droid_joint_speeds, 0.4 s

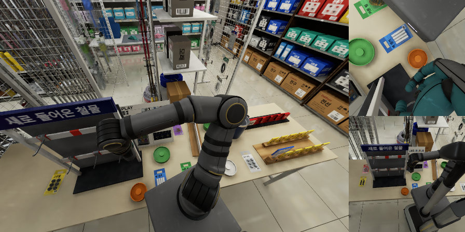R joints 60 42 127 127 -47 81 -93, 315 165 313, 78 -5 -63, -62 7 -78, 9, tips 15 24 90, 15 54 92, 6 36 62. Torso joints 572. Base. Camera 10 122 764, 61 -32 -73, -46 -89 0

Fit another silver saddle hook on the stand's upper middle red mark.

[-0.02, -0.02, -0.01, -0.01, 0.01, -0.01, 0.00, 0.89, 0.000, 0.000, 0.000, 0.000, 0.000, 0.000, 0.000, 0.000, 0.000, 0.000, 0.005, -0.134, -0.002]
